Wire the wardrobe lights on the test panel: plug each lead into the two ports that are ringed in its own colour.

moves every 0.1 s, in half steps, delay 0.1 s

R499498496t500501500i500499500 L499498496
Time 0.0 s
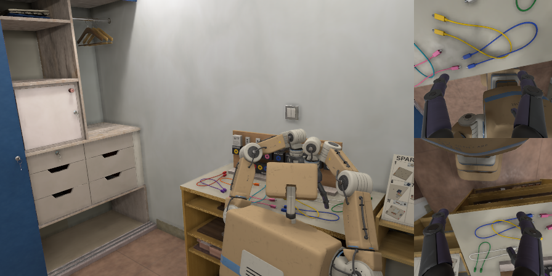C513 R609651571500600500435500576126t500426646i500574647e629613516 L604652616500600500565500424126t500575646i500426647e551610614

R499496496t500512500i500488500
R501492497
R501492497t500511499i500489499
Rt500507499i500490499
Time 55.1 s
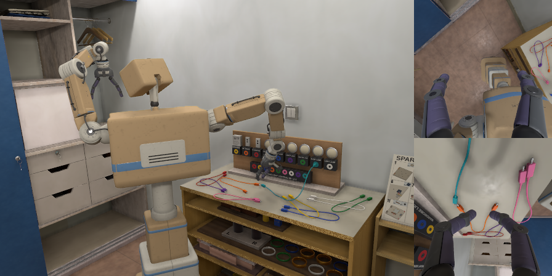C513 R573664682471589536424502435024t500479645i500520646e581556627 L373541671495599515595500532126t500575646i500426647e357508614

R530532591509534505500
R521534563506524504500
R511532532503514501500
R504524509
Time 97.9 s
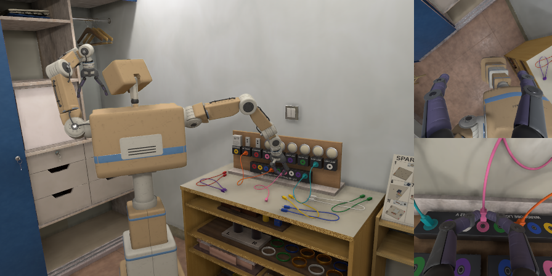C513 R605669703523593529421500562007t500489644i500512644e553560669 L343541701496599515595500532126t500575646i500426647e327507644

hold
R504496505500504500500
R506496510502506499500
R506496510
R507496508
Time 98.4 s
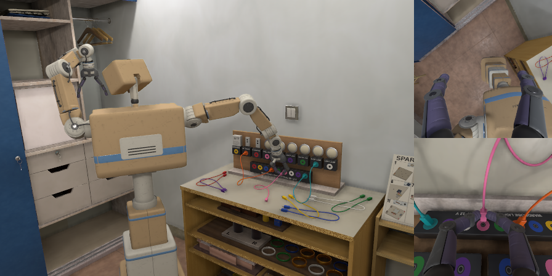C513 R606668705524593529423500564007t500489644i500512644e553561670 L343541701496599515595500532126t500575646i500426647e327507644

R507496508
R506496509
R505496507
R504496505
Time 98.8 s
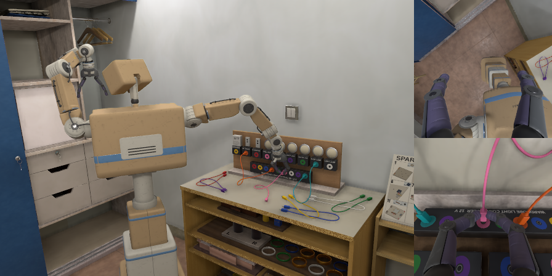C513 R607668707524593529423500564006t500489644i500512644e553562671 L343541701496599515595500532126t500575646i500426647e327507644

R504496505
R504496505
R505498507
R506498509
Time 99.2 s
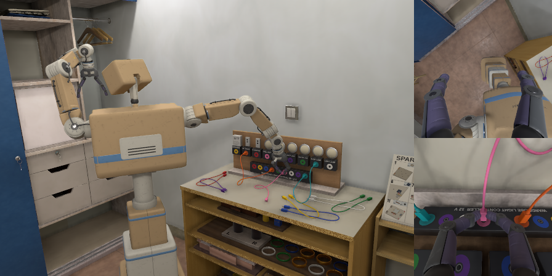C513 R608668707524593528423500564006t500489644i500512644e553563672 L343541701496599515595500532126t500575646i500426647e327507644

R509498512
R510498513
R507498512
hold
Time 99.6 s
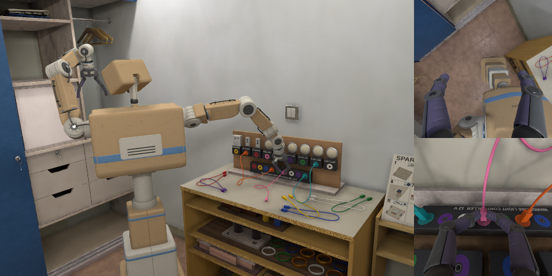C513 R609668708523593528423500564006t500489644i500512644e553564673 L343541701496599515595500532126t500575646i500426647e327507645

hold
R506498510
R508498514
hold
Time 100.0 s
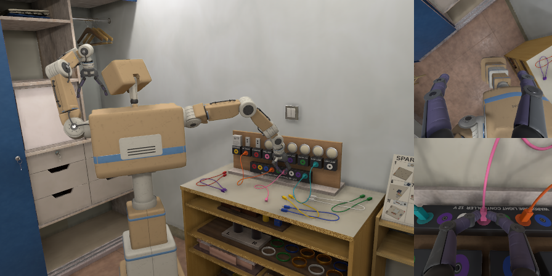C513 R609668709523593528423500564006t500489644i500512644e553565674 L343541700496599515595499532126t500575646i500426647e327507645

hold
hold
R505498507t500517491i500474487
R501498502t500506498i500491497
R498498501502500499500t500499500i500501500
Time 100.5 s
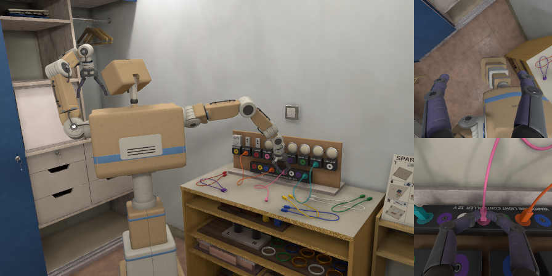C513 R609668709524593528423500564007t500489644i500512644e553564673 L343541701496599515595499532126t500575646i500426647e327507644

R497498499t500497500i500503500
R497498497t500497500i500503500
R493492492
R483472479500498500500t500499500i500501500
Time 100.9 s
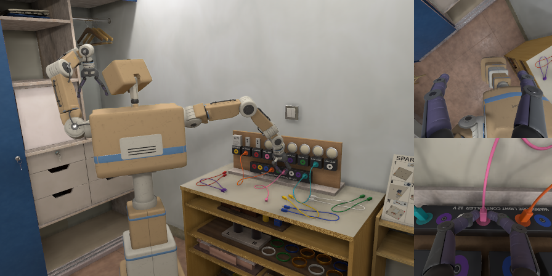C513 R609668708524593529423500564014t500485645i500515645e553563672 L343541701495599515595500532126t500575646i500426647e327507644

R475450465498488501500i500499500
R476436467490460497500t500498500i500501500
R481434473483430494500t500496501i500502501
R483442472477414492500t500496501i500504501
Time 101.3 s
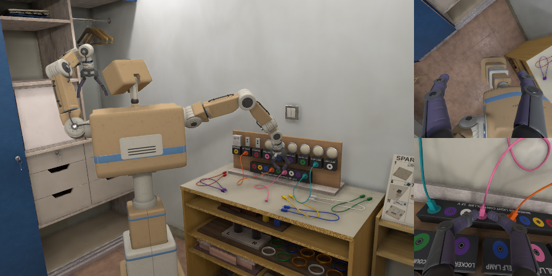C513 R604657702518594528409506540016t500483645i500516645e551551669 L343541701496599515595500532126t500575646i500426647e327507644

R480450467476410493500t500497501i500503502
R476468460474412495500t500498501
R472478451473410496500i500502501
R469488448473410498500
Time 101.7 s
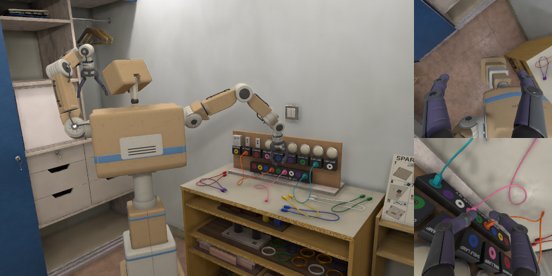C513 R599650694507598517404512473023t500480646i500519647e547544674 L343541701495599515595500532126t500575646i500426647e327507644

R468494446475410501500
R470496447474410504500
R470496447474410506500
R469500450478412509500
